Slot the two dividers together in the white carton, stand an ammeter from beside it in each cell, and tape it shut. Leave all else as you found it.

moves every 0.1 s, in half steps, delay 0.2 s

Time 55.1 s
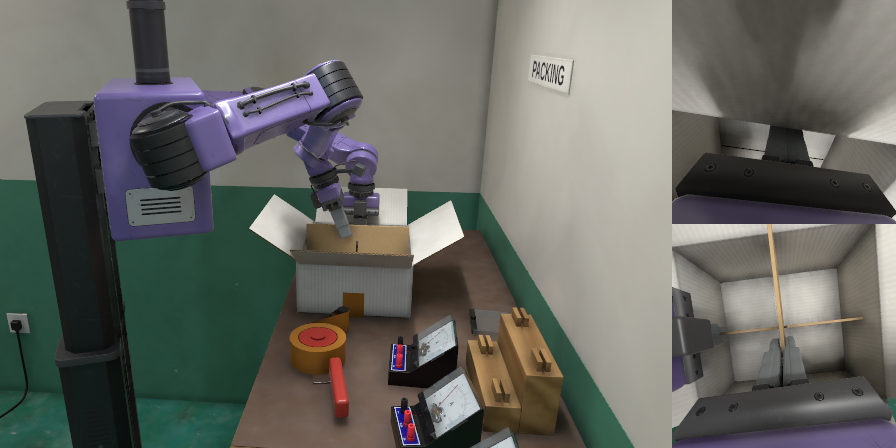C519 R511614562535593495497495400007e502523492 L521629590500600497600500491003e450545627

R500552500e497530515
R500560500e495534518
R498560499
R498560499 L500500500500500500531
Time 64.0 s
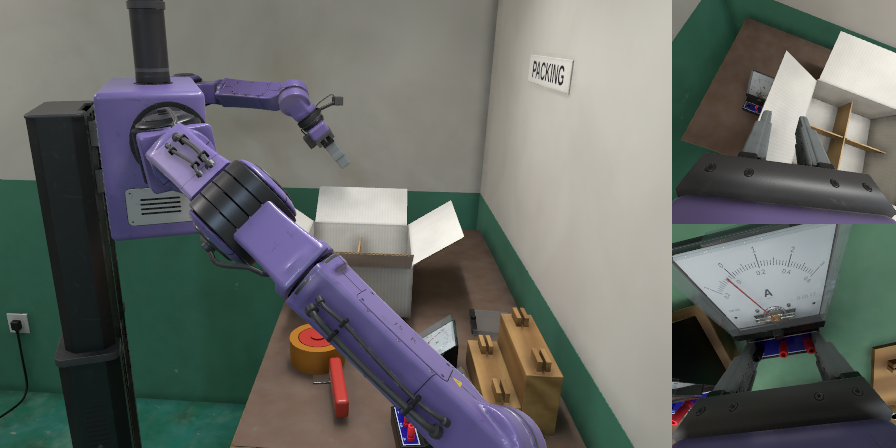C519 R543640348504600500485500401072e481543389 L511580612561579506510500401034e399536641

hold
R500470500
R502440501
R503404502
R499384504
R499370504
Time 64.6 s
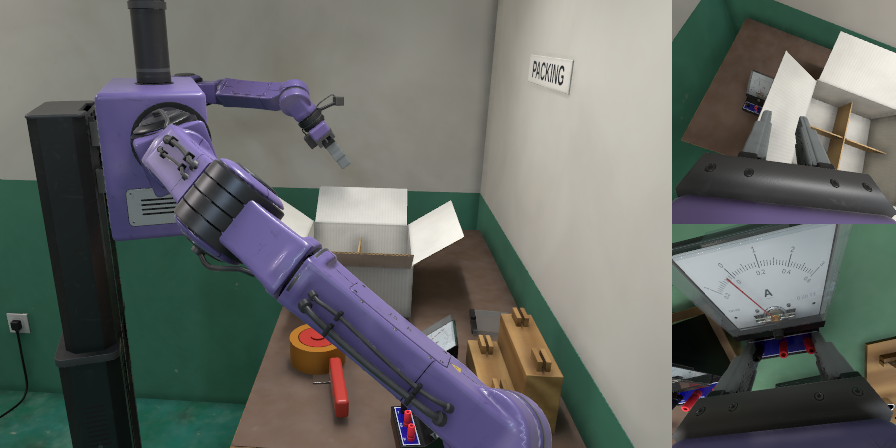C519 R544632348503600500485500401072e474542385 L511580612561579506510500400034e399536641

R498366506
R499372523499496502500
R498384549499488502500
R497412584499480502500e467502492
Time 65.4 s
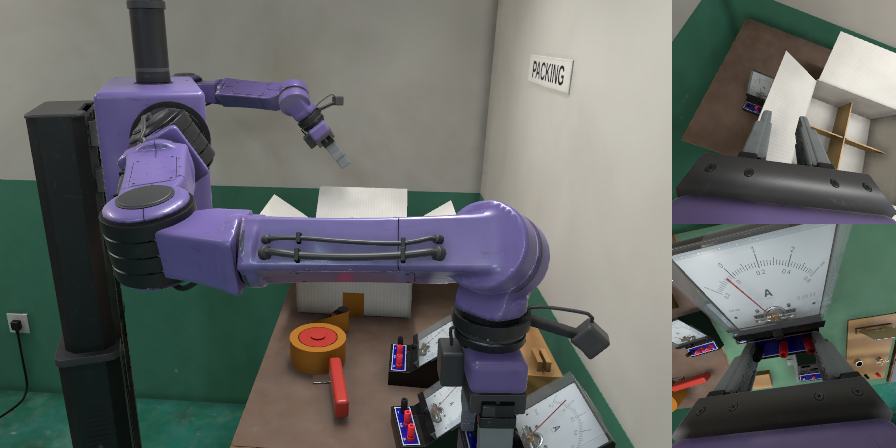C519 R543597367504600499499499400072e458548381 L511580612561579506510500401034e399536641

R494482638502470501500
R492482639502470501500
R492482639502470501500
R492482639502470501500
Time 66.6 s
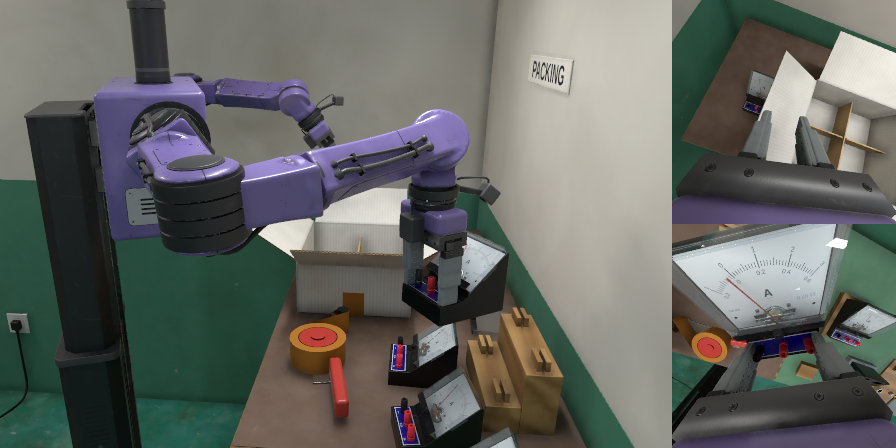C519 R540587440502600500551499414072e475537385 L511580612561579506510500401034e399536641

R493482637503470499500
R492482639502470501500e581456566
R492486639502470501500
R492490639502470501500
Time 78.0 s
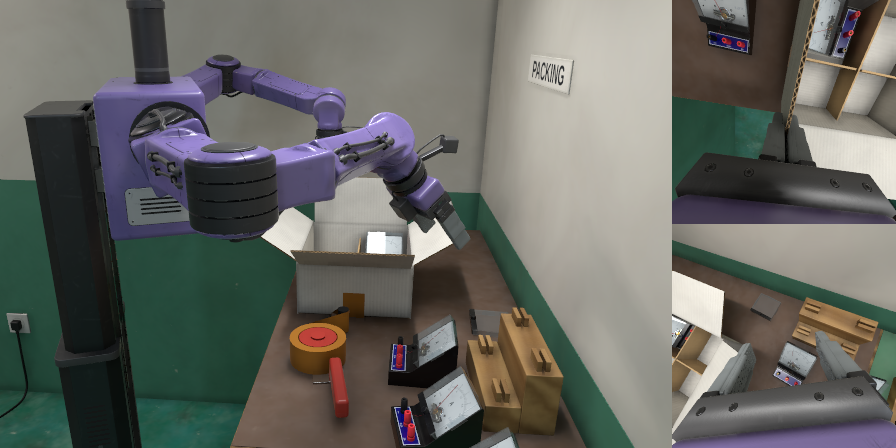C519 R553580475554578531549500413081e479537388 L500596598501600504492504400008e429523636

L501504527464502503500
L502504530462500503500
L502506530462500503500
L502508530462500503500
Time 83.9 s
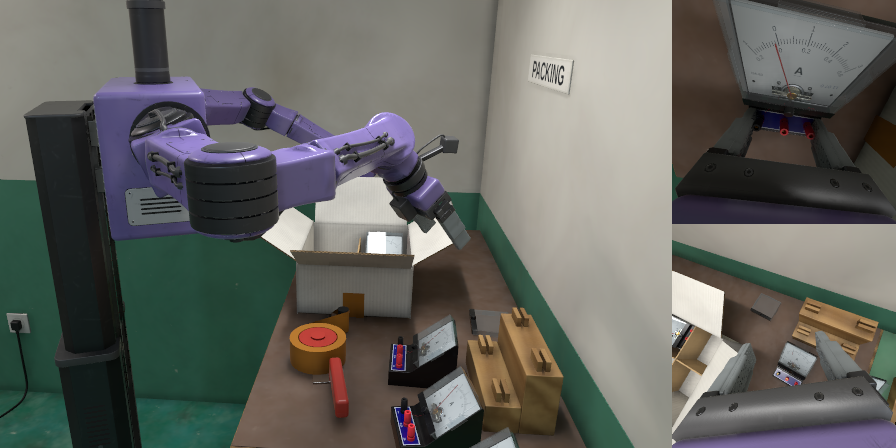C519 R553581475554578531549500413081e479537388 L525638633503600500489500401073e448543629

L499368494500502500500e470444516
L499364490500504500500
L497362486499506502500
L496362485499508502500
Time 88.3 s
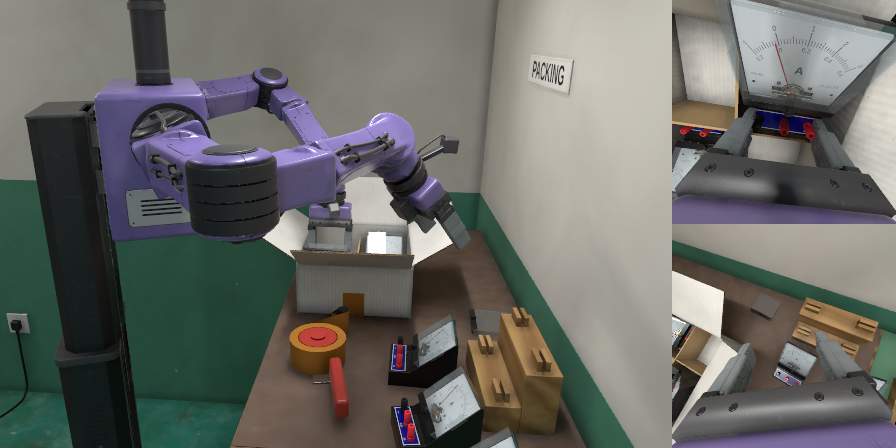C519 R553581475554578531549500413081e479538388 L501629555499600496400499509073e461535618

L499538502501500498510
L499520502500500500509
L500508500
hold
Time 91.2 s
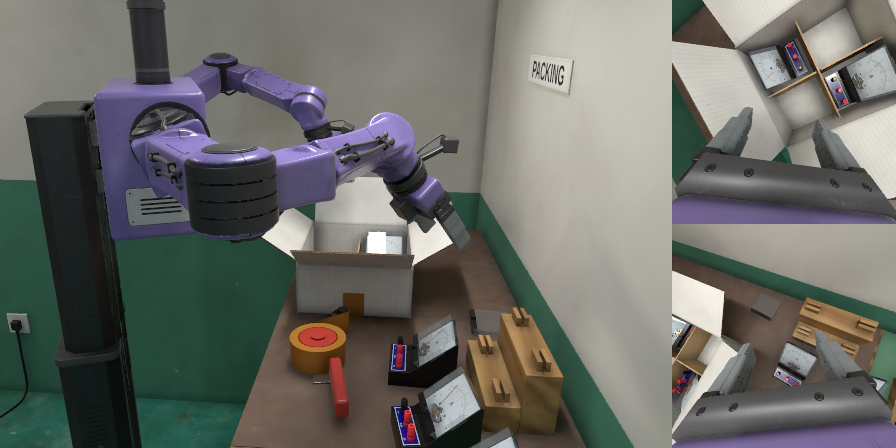C519 R553580475554578531549500413081e479537388 L506589586535594502440524424082e422524638

L508478549485462483500
L508482546485462483500
L508486546485464483500
L508488546482464483500
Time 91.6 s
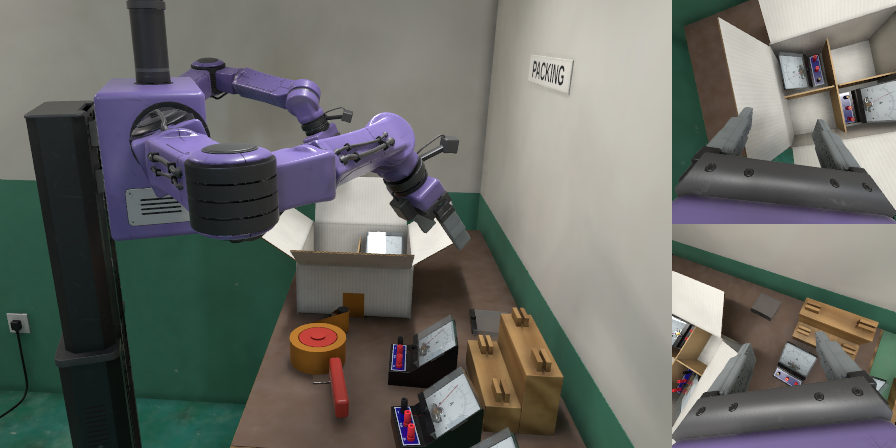C519 R553580475554578531549500413081e479537388 L508584594544590503462522410082e413528640

L508490546482464483500
L507490548481464482500
L507490548481466482500
L507490548479466481500
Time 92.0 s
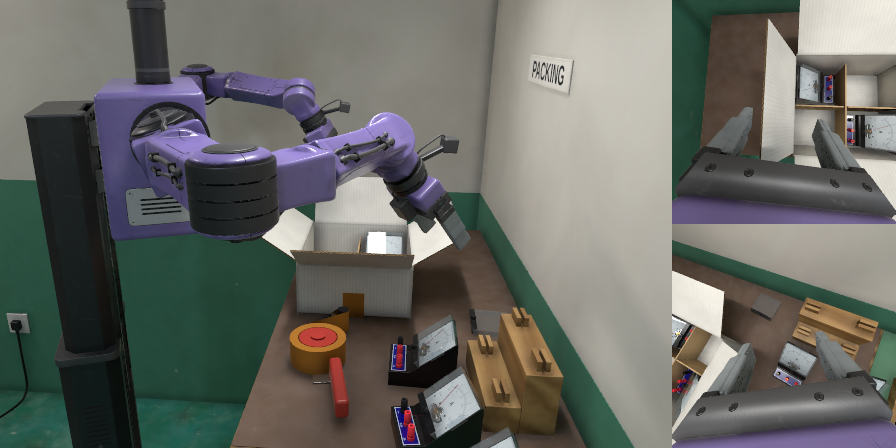C519 R553580475554578531549500413081e479537388 L509582603553585504486514402082e406532641

L507490543481468482500
L504494529486478488500
hold
hold
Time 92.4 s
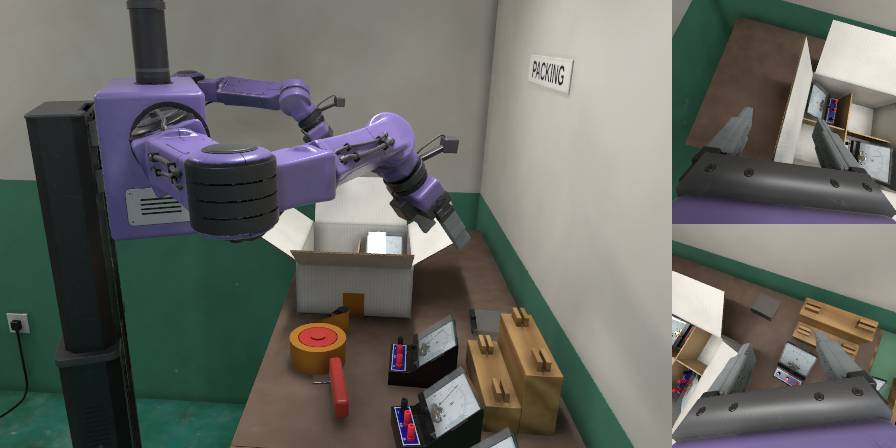C519 R553580475554578531549500413081e479537388 L510580611561579506507502400082e400535641

L500500500
hold
B499500500
B492500499
B480500498
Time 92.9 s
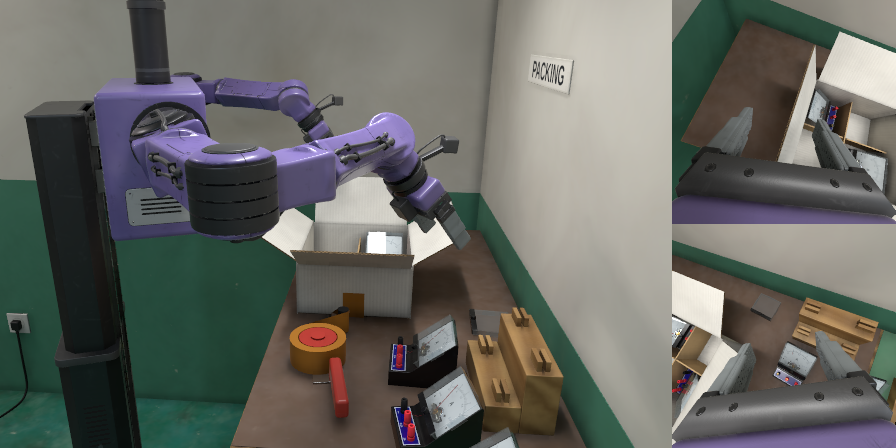C519 R553580475554578531549500413081e479537387 L511580612561579506509500400082e399535641

B466500497
B453500495
B444500494
B440500494
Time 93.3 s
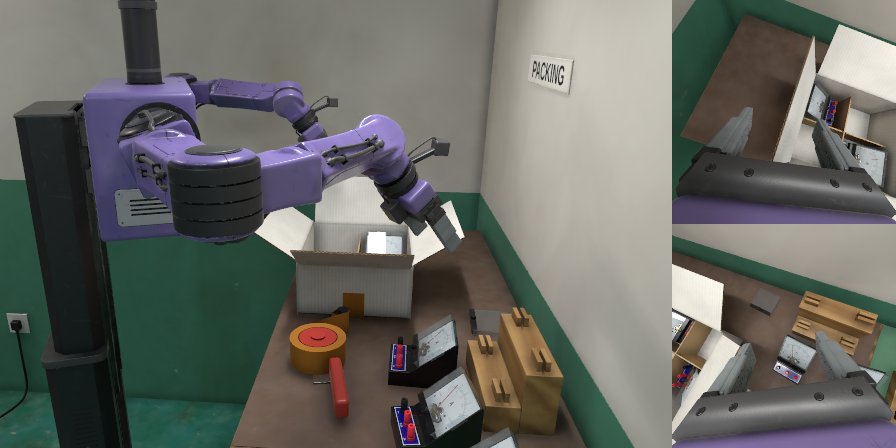C519 R544581472554579530548500413081e465537383 L502581609561579505509500400082e388535637

B440500494
B443500494
B451500494
B461500495
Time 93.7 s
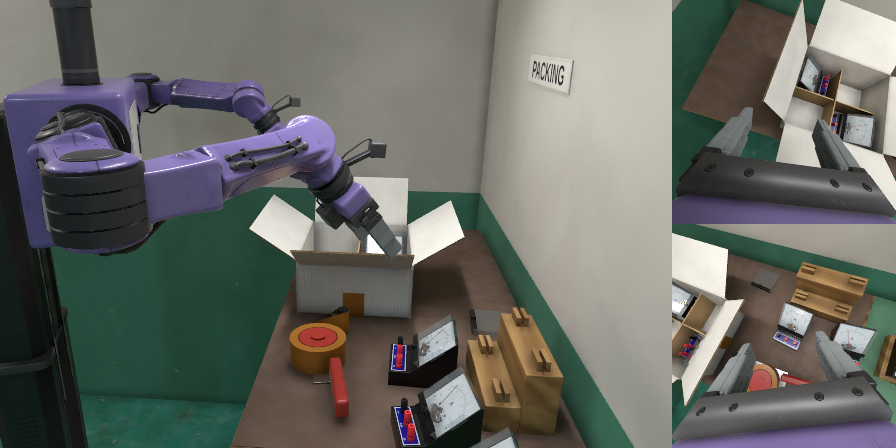C519 R518580461555578529547500412081e438537374 L478580599562579504507500400082e365535630

B474500497
B488500499
B499500506
B504500518
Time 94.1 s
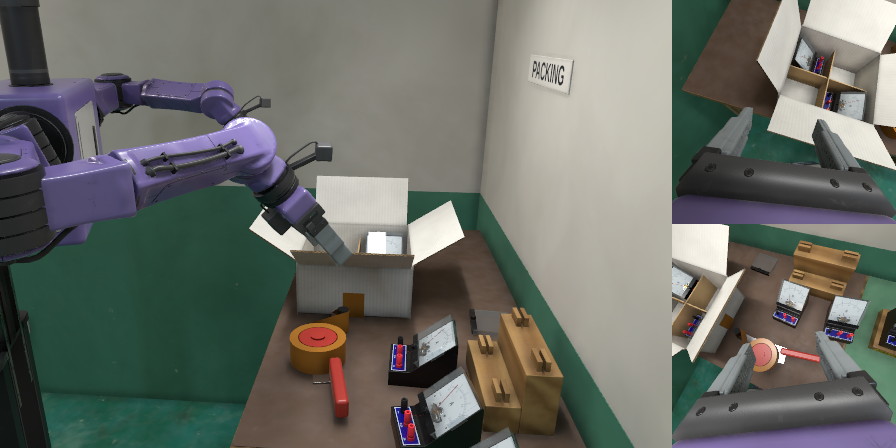C519 R502580455555578529546500411081e425537370 L464579593562578504506500400082e355536627

B505500533
R498498503 L498500503 B505500546
R495496504 L492498504 B506501556
B507501564
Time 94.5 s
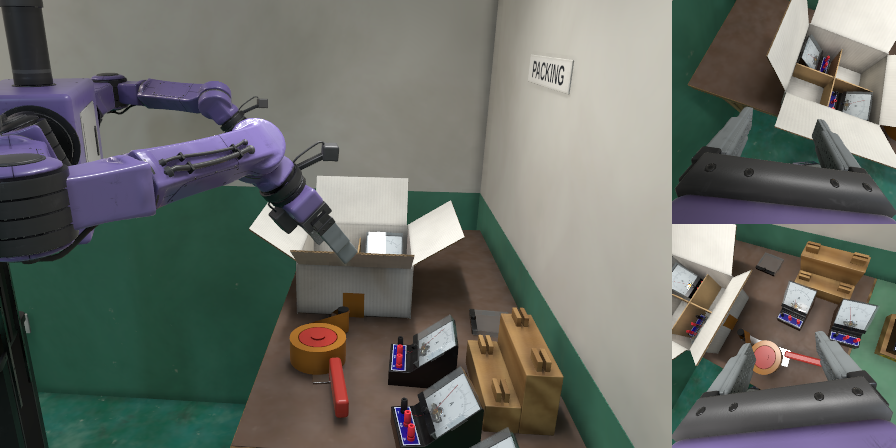C519 R507581465553578532551501414081e437537377 L461580601561579508512500401082e345535626

L499500502500498500500 B508501570
R503502502 L502502501 B509501574
L500500500 B509501575
B509501574
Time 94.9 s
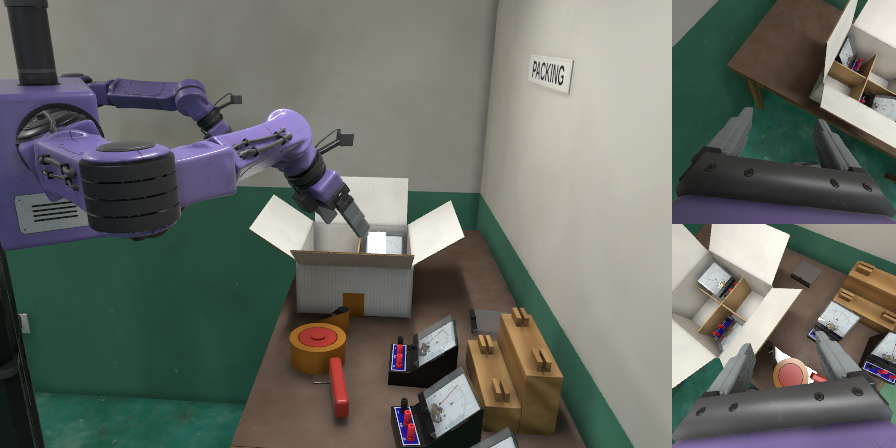C519 R512580496546578542567500426081e462537397 L439580620558579520532500405082e320536622

B508501570
B508501564
B507501556
B505501546
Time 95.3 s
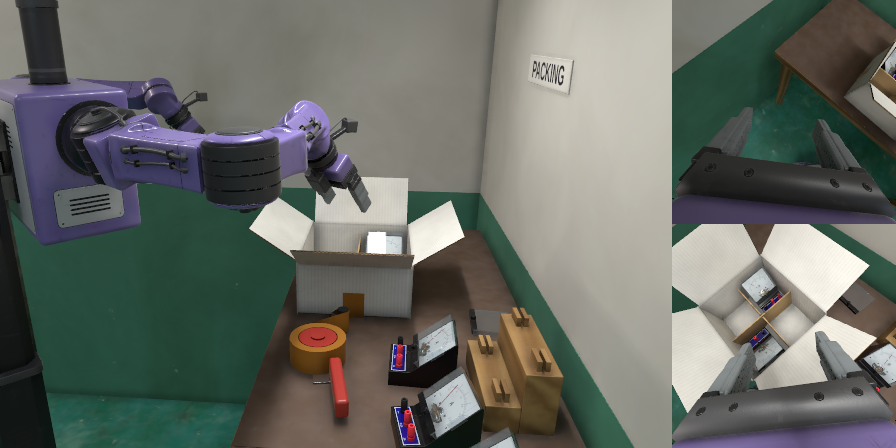C519 R510580530535578551582500442081e483537422 L412580635553579532552500415082e297536611

B504501534
L501498498 B502501521
R501500496
R502500494 L504500498500502500500
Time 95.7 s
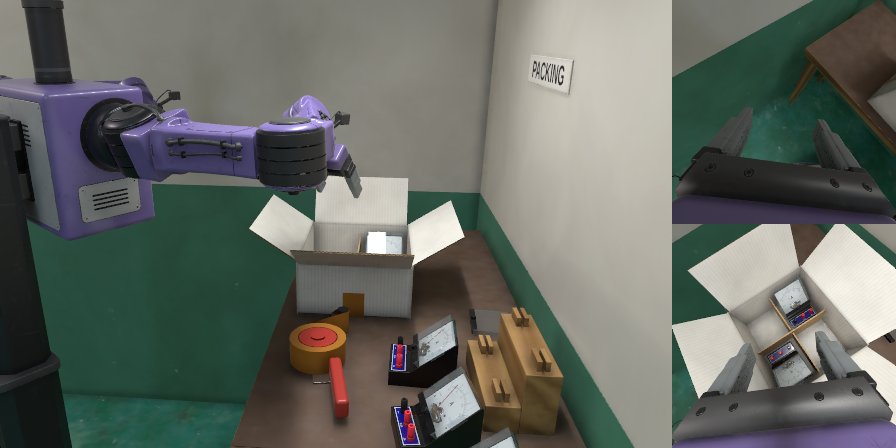C519 R506580550529579555588500453081e492537436 L395580641548579539563500422082e286536604

hold
hold
hold
R502502494499502502505 B500500500
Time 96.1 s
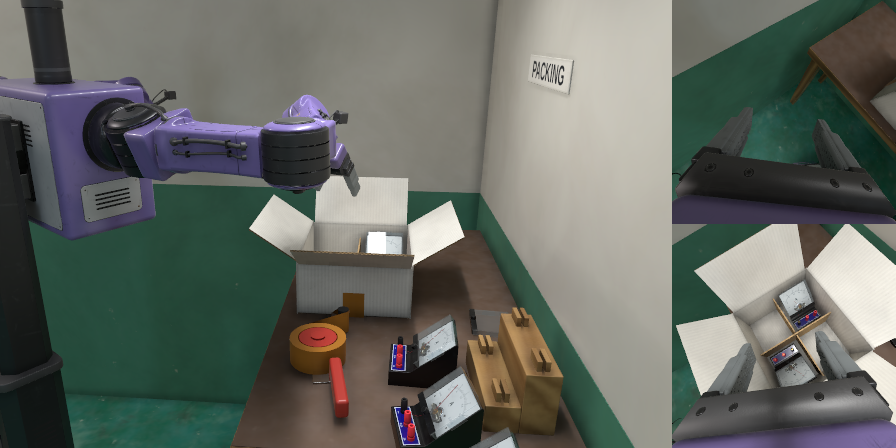C519 R506580550528578555589500454081e491537436 L395580641548579539562500422082e286536604

R513510456497508508500
R524520413494516516500
R534526381493524522500
R535528372491526525500
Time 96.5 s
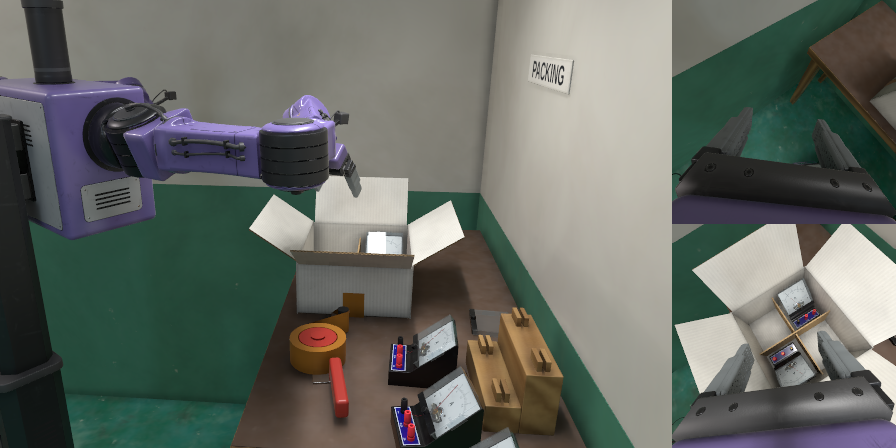C519 R507581546528580553587502451086e488539430 L395580642548579538562500422082e286536604

R533528371489526524500
R534528374487526523500
R532528372488528521500
R533530371488528521500
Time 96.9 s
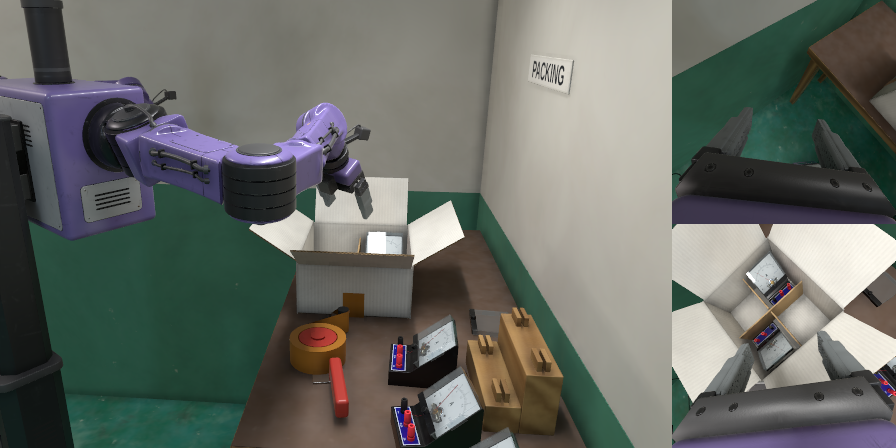C519 R513586523524586545578511438086e476546417 L395580641548579538562500422082e286536604

R532530370487528520500
R532532370487528520500e444504465
R529536370487530520500e448498470
R528540372486530517500e450492471
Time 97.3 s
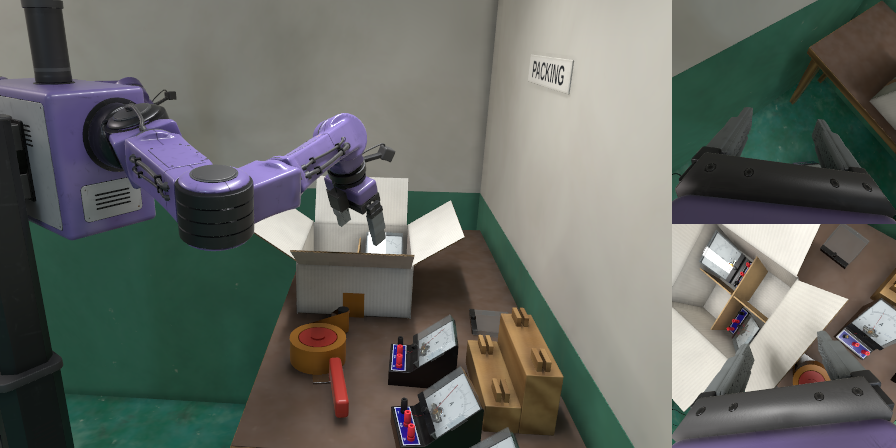C519 R519591500519592535565515425086e465549409 L395580641548579538562500422082e286536604

R527544374484530516500e458496479
R527548374486528514500e463494483
R524552374486528514500
R524554374486528514500
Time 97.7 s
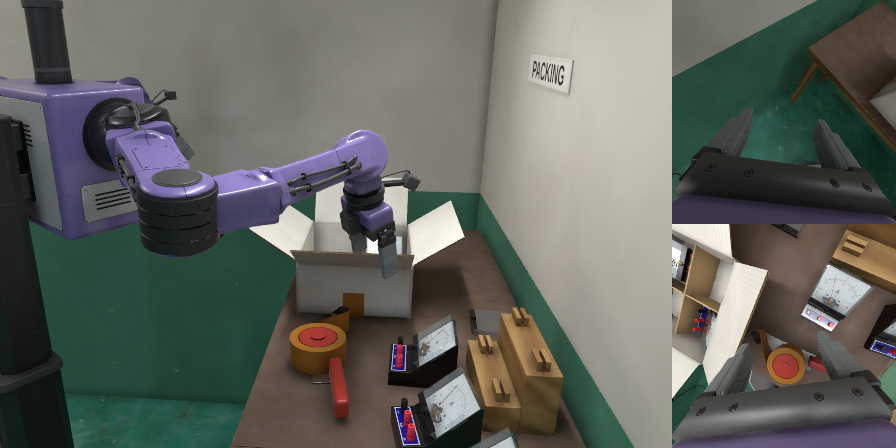C519 R524599478515596525548515414086e456549404 L395580641548579538562500422082e286535604

R522552377485530512500
R522552377485530512500
R520552376485530512500
R518552375483528511500
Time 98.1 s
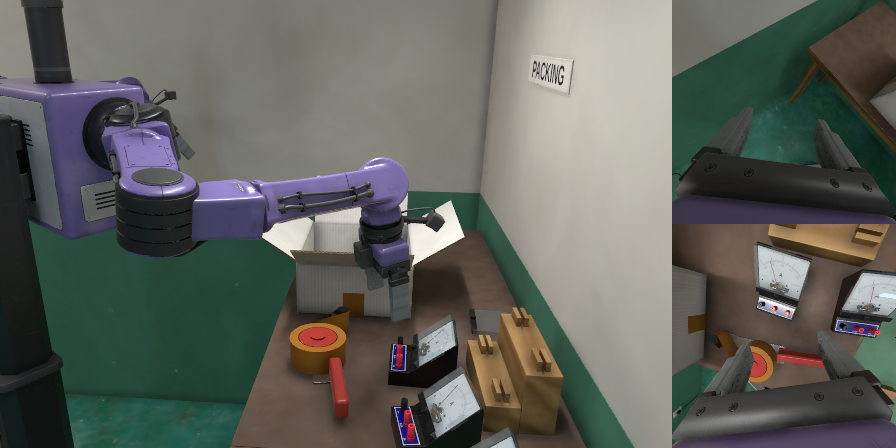C519 R528608455510598515531511405086e452548402 L395580641548579538562500422082e286535604

R518552375484528509500
R517550384486528507500
R513534420489520505500
hold
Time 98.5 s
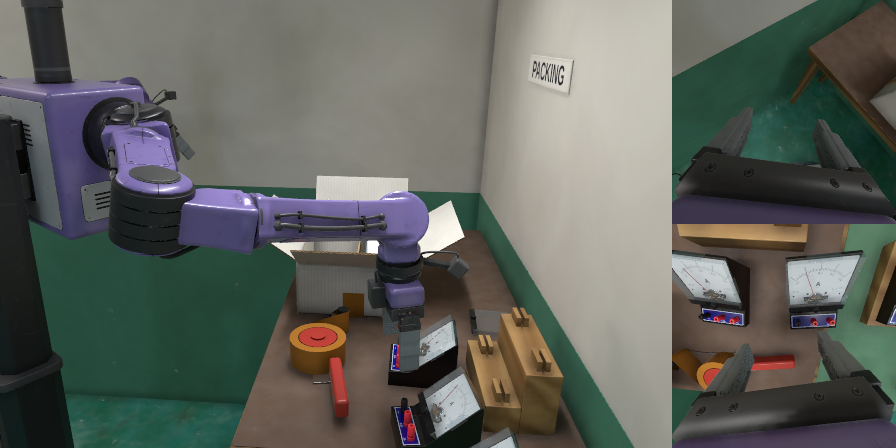C519 R532618433505600504513504401086e452547402 L395580641548579538562500422082e286535604

hold
hold
R499498502
hold
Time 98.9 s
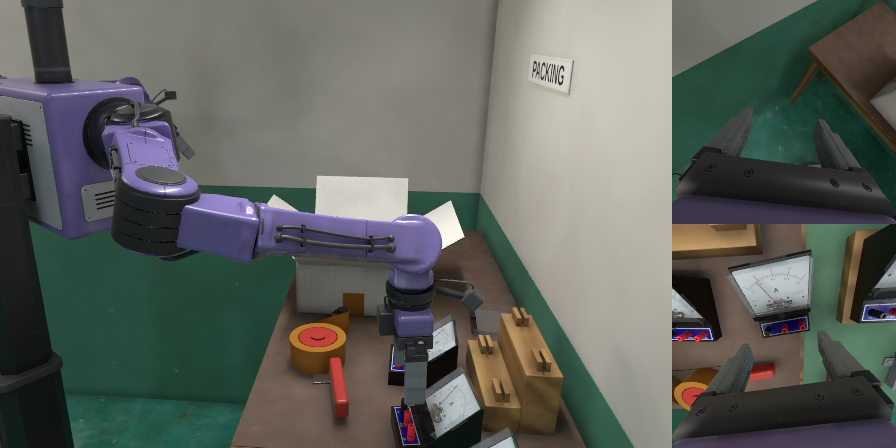C519 R533621425503600501506501400086e453547403 L395580641548579538562500422082e286535604

hold
R501534498
R501566498
R501586498498500499500
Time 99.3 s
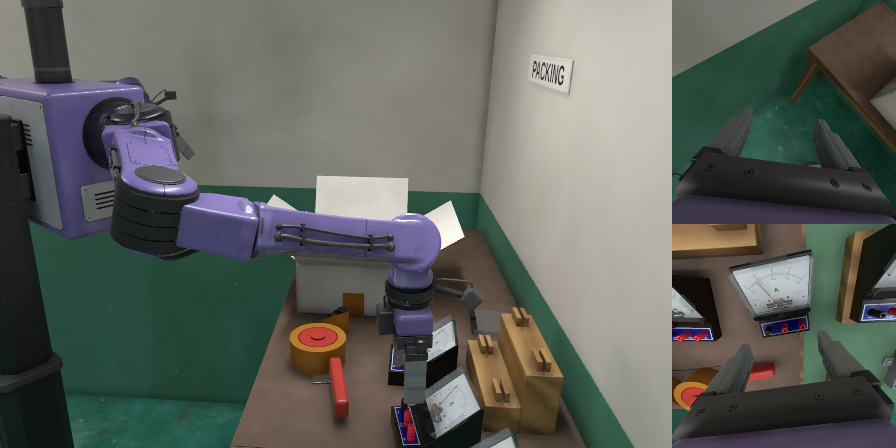C519 R533622425503600501506500400086e453548403 L395580641548579539562500422082e286535604

R503582499
R501568498
R500550500
R499528502
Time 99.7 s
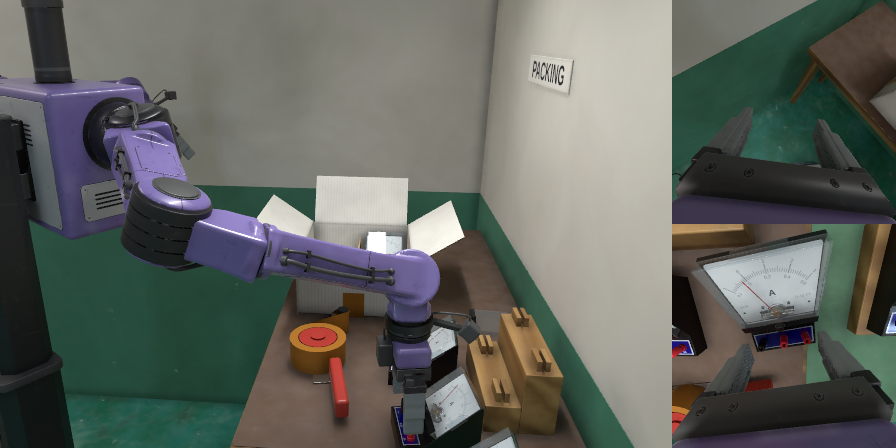C519 R533637425504600500506500400086e456552405 L395580641548579538562500422082e286535604

hold
hold
R500502500500500500460
R500502500500500500460
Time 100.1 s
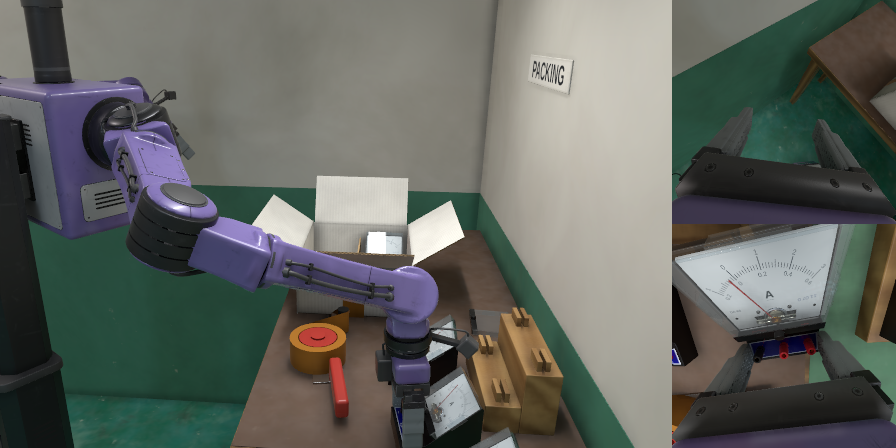C519 R533640425504600500506500400086e456553405 L395580641548579538562500422082e286535604

R498504499500500500460
R500502500500500500490
R500502500500500500490
R500502500500500500490
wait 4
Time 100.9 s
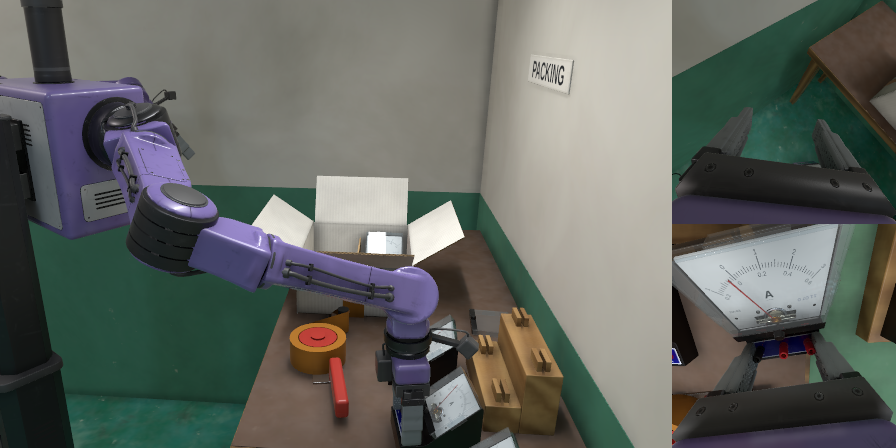C519 R533640425504600500506500400072e457553405 L395580641548579538562500422082e286535604

R500472500
R500438500
R499402504
R497384512500496500500
R489386541500488500500
R484394571499480502500
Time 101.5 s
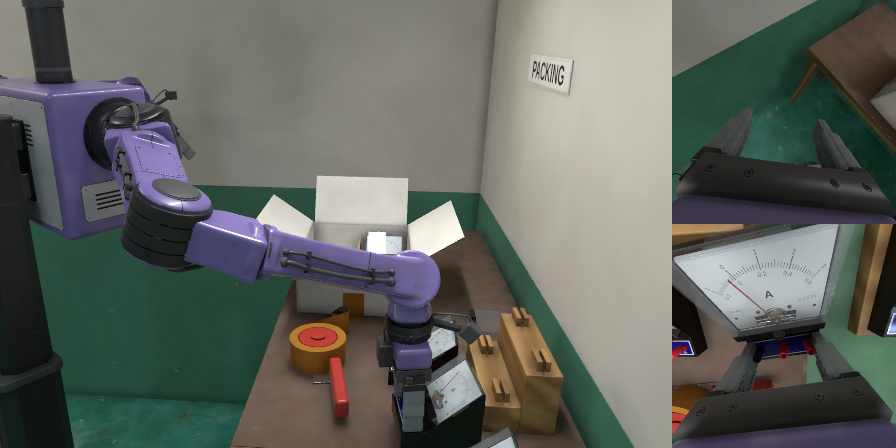C519 R533629426504600500506500400072e453549403 L395580641548579539562500422082e286535605

R480404595499474502500
R480408602499472502500
R478410605500470500500
R477412607500470500500
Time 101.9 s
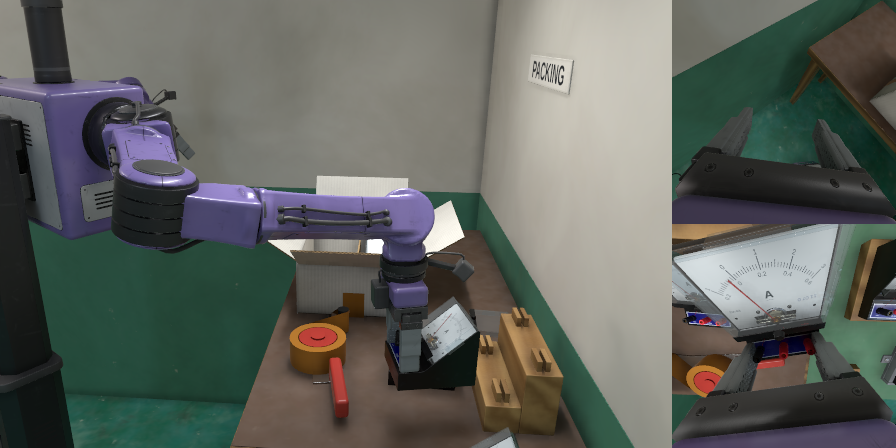C519 R531610438503600500518499402072e454543403 L395580641548579539562500422082e286535604

R477414607500470500500
R477416610502470501500
R478420613502468501500
R476426616502466501500
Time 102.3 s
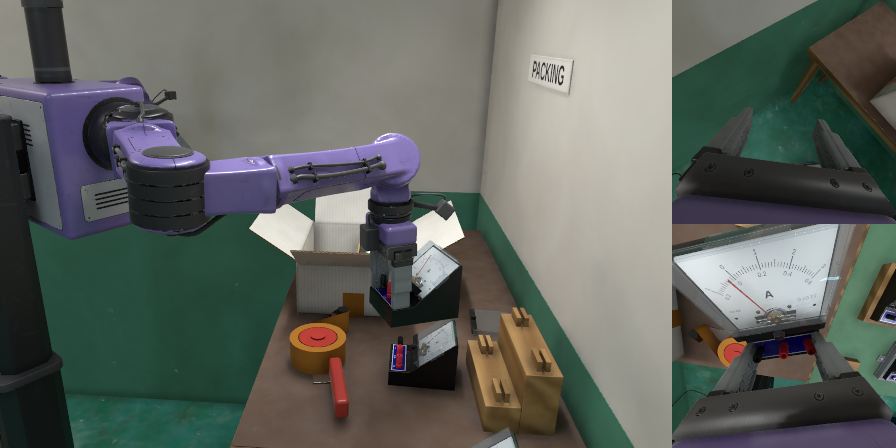C519 R526595457503600500536499407072e460540405 L395580641548579539562500422082e286535604

R474440622500466500500
R473456626500464500500
R473470631500464500500
R472480633503462499500
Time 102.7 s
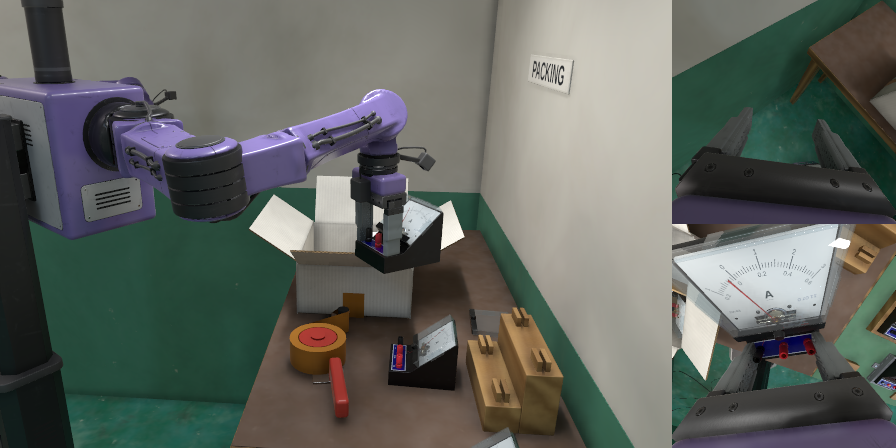C519 R522583478502600501555499416072e472539413 L395580641548579539562500422082e286535604

R471484634503462499500
R471484634503462499500
R471484634501462498500
R471482634501464498500
